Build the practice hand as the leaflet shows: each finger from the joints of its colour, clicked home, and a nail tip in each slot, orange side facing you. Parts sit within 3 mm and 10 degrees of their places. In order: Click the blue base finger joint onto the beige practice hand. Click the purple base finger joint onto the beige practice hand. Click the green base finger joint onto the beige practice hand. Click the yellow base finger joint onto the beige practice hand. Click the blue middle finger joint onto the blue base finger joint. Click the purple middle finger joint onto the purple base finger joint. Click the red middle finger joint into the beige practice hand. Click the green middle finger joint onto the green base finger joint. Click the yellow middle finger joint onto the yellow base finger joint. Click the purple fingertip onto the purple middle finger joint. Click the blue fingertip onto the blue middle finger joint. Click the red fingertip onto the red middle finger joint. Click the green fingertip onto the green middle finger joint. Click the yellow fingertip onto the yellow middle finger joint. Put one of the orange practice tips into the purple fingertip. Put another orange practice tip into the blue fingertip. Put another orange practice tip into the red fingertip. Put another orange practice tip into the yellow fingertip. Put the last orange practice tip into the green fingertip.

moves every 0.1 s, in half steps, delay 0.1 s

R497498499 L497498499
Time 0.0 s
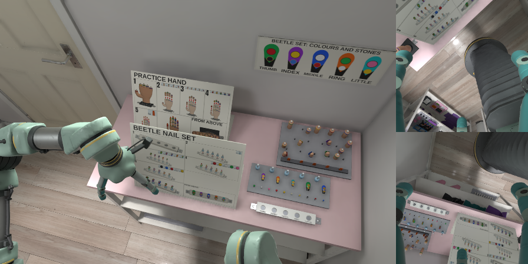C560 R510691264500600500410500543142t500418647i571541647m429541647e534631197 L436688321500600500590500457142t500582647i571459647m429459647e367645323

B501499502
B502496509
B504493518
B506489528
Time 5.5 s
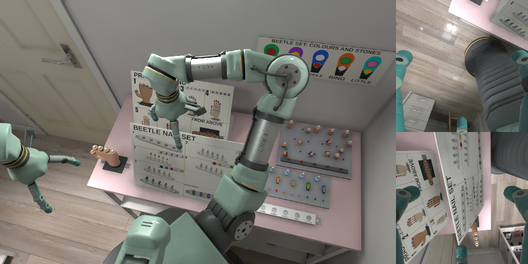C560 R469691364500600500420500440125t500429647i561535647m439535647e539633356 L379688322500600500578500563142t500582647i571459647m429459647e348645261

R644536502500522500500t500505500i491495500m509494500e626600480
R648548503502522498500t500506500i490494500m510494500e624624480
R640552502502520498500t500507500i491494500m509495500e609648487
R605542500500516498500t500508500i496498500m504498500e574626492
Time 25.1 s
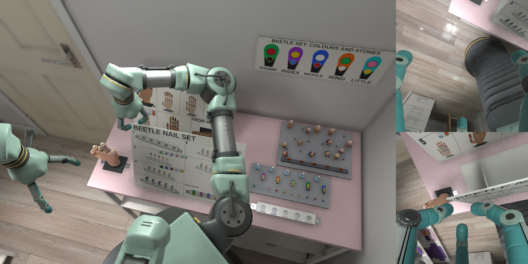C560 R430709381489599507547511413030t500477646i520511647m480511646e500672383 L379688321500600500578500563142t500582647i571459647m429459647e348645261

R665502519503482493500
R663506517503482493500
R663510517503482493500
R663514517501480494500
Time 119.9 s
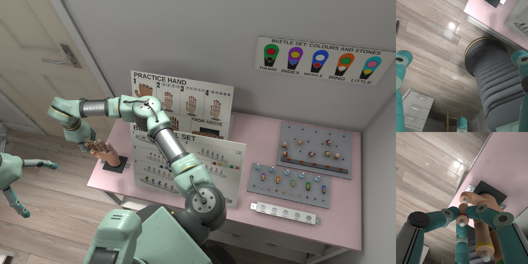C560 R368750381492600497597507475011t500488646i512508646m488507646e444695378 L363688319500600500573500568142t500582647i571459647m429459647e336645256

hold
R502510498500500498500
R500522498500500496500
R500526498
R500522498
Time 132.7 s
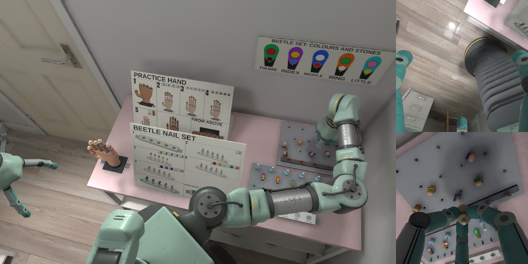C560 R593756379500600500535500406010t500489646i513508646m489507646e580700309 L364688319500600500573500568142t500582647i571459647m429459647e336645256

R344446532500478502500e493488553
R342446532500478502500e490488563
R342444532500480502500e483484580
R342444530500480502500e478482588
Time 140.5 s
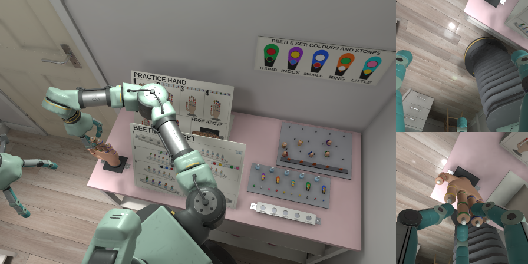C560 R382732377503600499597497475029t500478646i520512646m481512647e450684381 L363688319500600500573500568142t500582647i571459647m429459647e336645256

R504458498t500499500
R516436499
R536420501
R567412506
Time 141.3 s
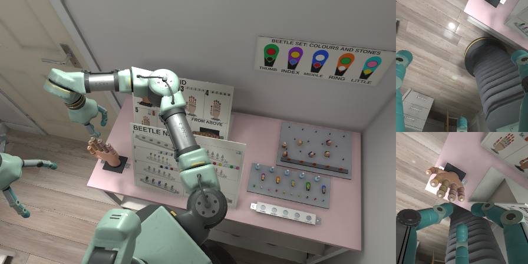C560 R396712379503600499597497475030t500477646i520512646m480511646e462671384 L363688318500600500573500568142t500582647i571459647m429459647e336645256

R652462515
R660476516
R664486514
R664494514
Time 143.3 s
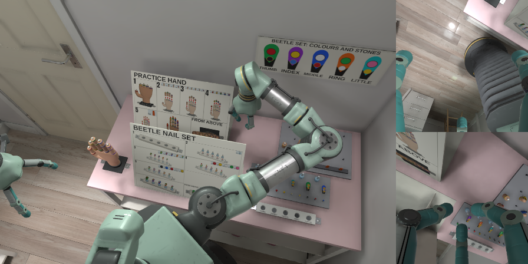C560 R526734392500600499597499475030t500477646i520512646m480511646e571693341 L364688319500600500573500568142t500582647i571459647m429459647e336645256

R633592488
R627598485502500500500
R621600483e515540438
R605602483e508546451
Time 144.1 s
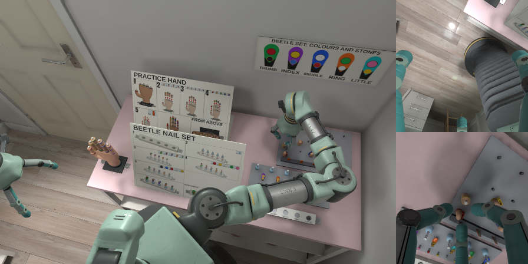C560 R565767388500600500597500475030t500477646i520512646m480511646e577706319 L364688319500600500573500568142t500582647i571459647m429459647e336645256

hold
hold
hold
R500498498
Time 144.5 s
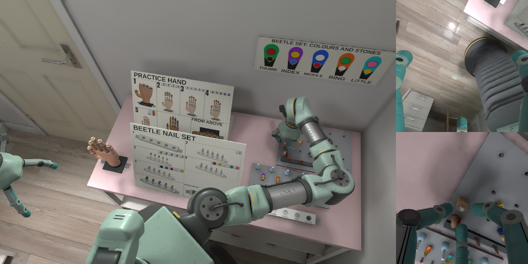C560 R566772388500600500597500475030t500477646i520512646m480511646e577708318 L364688319500600500573500568142t500582647i571459647m429459647e336645256

R500500498
R500516500
R500530502
R500536502
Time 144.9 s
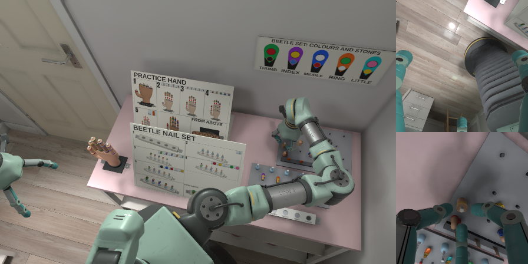C560 R566774388500600500597500475030t500477646i520512646m480511646e577708318 L364688319500600500573500568142t500582647i571459647m429459647e336645256

R498530500
R498518498
R500506498
hold
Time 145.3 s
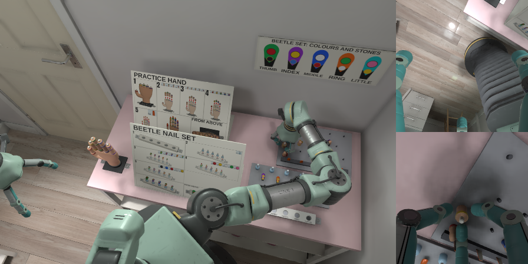C560 R566779389500600500597500475030t500477646i520512646m480511646e576711319 L364688319500600500573500568142t500582647i571459647m429459647e336645256

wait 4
R498496496
hold
hold
hold
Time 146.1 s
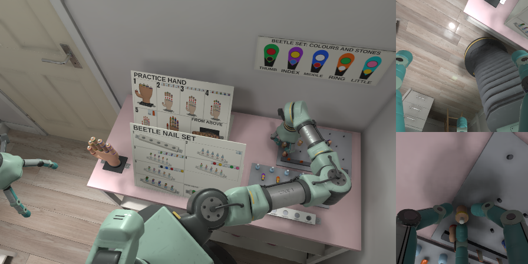C560 R566779389500600500597500475030t500477646i520512646m480511646e576711319 L364688319500600500573500568142t500582647i571459647m429459647e336645256

Rt500503500i497498500m503498500
Rt500504500i496497500m504498500
Ri496497500m504498500
Rt500504500i496497500m504498500
Rt500504500i496497500m504498500
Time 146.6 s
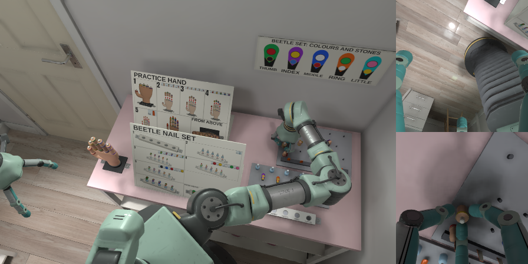C560 R566779389500600500597500475022t500481646i516509647m484509646e576711319 L364688319500600500573500568142t500582647i571459647m429459647e336645256

Rt500504500i496498500m504498500
Rt500504500i495498500m504498500
Rt500499500i499500499m501500499
Rt500508496i487492493m512493493
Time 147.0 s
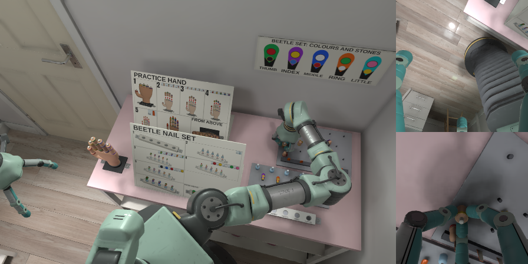C560 R566779389500600500597500475015t500484647i513508647m486508647e576711319 L364688319500600500573500568142t500582647i571459647m429459647e336645256

Rt500518490i476486483m524486484
R500494498t500525485i469482475m530483476e498506502
R500478498i471483476e500498502
R498456498e502486504
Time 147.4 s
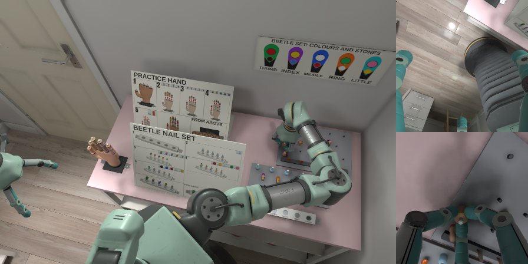C560 R566779389500600500597500475011t500485646i511506646m488507646e576711319 L364688319500600500573500568142t500582647i571459647m429459647e336645256

R490428497e506466503
R476406496e507456509
R449394496e505452516
R423388497e502454524
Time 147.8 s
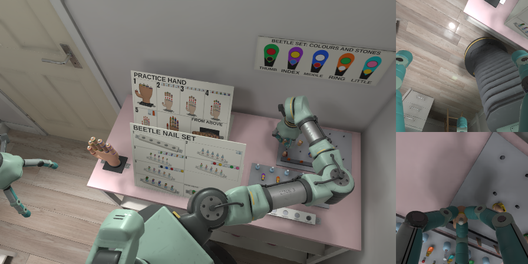C560 R565770389500600500597500475011t500486645i511506646m488507645e577707319 L364688319500600500573500568142t500582647i571459647m429459647e336645256

R399388495e495460539
R385390494
R377396493
R371400493
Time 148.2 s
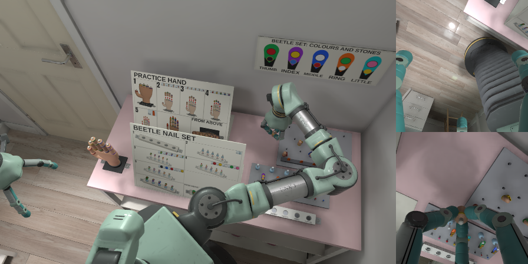C560 R547749388501600501597500475011t500486645i511506646m488507645e577698326 L364688319500600500573500568142t500582647i571459647m429459647e336645256

R367404492e468470589
R363408490e457474600
R360412488e447476607
R358414488e436472614
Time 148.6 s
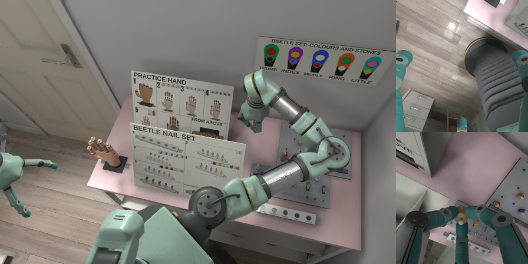C560 R527735388501600501597500475011t500486645i511506646m488507645e573694337 L364688319500600500573500568142t500582647i571459647m429459647e336645256

R358418488
R356422489
R354422487m528483477
R354424487
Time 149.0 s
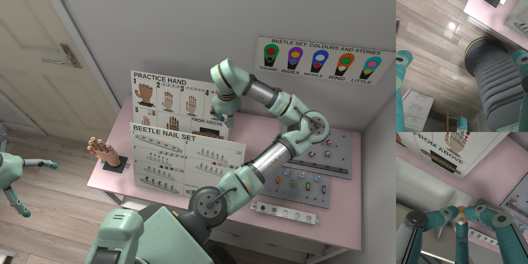C560 R503721386501600501597500475011t500486645i511506646m488507645e561689357 L364688319500600500573500568142t500582647i571459647m429459647e336645256

R352428487
R350434487e369440588
R348440485e364434574
R346448486e359432561
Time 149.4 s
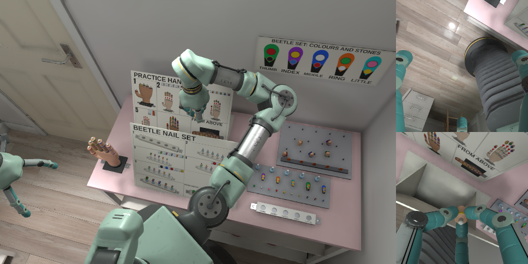C560 R477709385501600500597500475011t500486645i511506646m488507645e539681375 L364688319500600500573500568142t500582647i571459647m429459647e336645256

R344458486e352444551
R340470486
R338480486
R338488486
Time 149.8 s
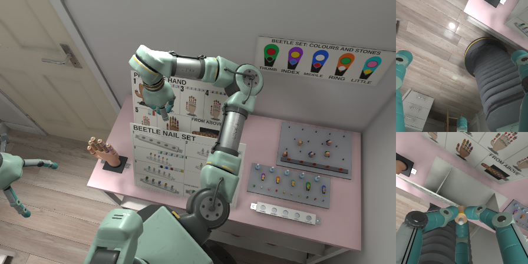C560 R451702383501600500597499475011t500486645i511506646m488507645e515670385 L364688319500600500573500568142t500582647i571459647m429459647e336645256

R338498486
R338506484
R338514484
R342524486
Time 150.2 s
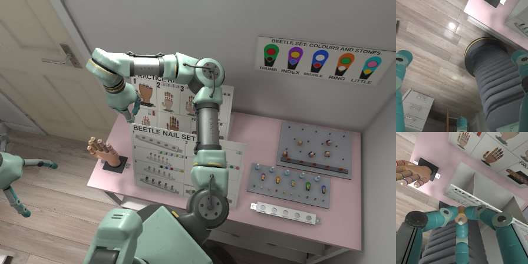C560 R423701382501600500597499475011t500486645i511506646m488507645e488667388 L364688319500600500573500568142t500582647i571459647m429459647e336645256

R350534487
R360546488e363530470
R369558490e377544467
R379570491
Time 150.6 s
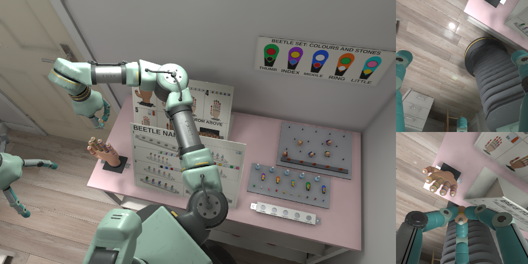C560 R397706380501600500597499475011t500486645i511506646m488507645e463668384 L363688319500600500573500568142t500582647i571459647m429459647e336645256

R403578493
R431580494
R464574497
R486560499
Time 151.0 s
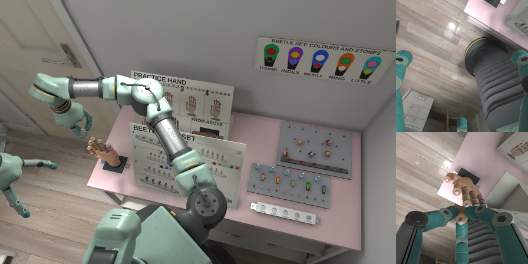C560 R378719379501600500597499475011t500486645i511506646m488507645e447676379 L363688318500600500573500568142t500582647i571459647m429459647e336645256

R500538500
Rt500524485i472482477m528482478
hold
R502498498
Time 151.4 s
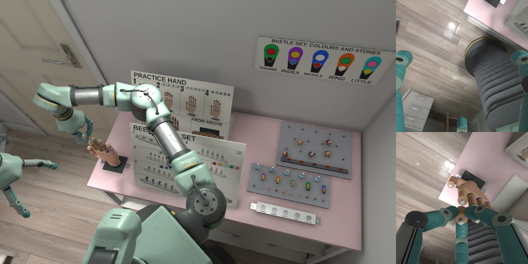C560 R376728379500600500597500475011t500486645i511506646m488506645e445682379 L364688319500600500573500568142t500582647i571459647m429459647e336645256

hold
R502500498
R504512500500500504500
R506524499
R506528501500500504500
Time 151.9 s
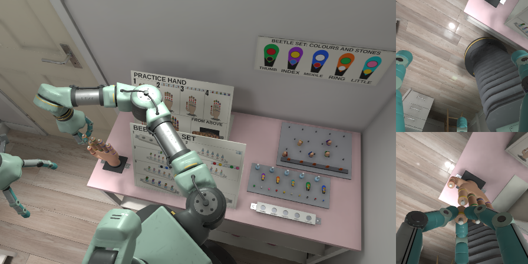C560 R376728379500600500597500475011t500486645i511506646m488506645e446683379 L363688318500600500573500568142t500582647i571459647m429459647e336645256

R504522500
R502516498
R502510498
hold
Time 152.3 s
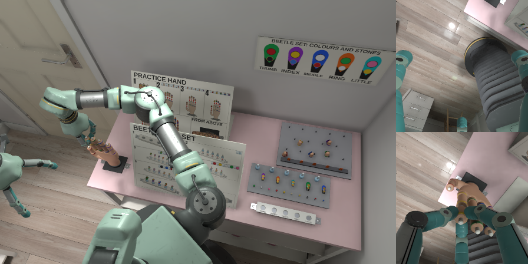C560 R377733379498600500597502475011t500486645i511506646m488506645e447686380 L363688319500600500573500568142t500582647i571459647m429459647e336645256

hold
hold
R502508498
R502516498
